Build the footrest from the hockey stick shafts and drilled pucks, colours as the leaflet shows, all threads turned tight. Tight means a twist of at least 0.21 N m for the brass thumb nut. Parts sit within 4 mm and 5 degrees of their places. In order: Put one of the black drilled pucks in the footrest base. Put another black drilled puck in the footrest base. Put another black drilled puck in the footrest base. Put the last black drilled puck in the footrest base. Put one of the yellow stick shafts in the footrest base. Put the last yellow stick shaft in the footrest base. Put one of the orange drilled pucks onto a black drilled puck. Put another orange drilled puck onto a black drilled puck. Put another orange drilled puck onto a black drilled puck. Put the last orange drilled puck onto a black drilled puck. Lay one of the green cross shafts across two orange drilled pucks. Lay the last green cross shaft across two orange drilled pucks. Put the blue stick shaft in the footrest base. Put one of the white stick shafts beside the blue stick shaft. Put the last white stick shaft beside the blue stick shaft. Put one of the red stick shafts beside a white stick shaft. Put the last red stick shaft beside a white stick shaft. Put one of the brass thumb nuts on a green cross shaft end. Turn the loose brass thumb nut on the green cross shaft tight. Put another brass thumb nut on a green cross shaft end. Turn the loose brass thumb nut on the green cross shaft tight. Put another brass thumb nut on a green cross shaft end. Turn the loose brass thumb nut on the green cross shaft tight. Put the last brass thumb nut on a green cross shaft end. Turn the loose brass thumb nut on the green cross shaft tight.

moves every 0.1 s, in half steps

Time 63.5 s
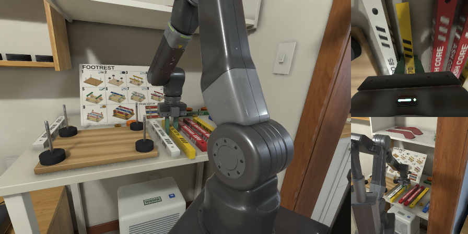C517 R498565415500600500595500532020e513433360

hold
hold
R500496500
R500480500
R501460498
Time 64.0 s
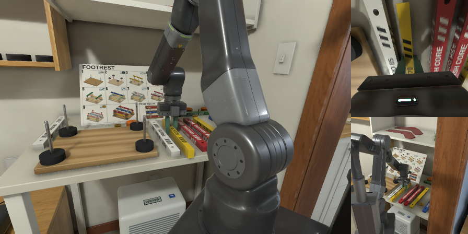C517 R498564416500600500595500532019e514433359

R500432496500498500500
R495410491500496500500
R481408474500484500500
R467418455500472500500
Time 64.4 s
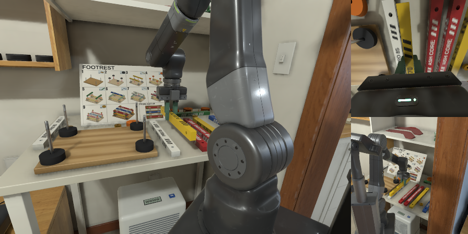C517 R497546413500600500593500538019e521428346

R459420449500466500500
R455422452500464500500
R445432450498458499500
R433446449498448499500
